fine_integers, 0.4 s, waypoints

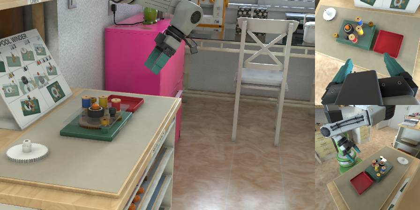R 605 -177 190, 50 29 -82, 43 -90 -5, 94. Base. Camera 281 1294 554, 19 -93 -32, -98 -21 3
60542,-17747,19004,-27674,-6104,-8575,9400,0,0,0

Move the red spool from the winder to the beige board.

63263,-15849,25245,-25770,-8758,-10135,9400,25,-3,-1
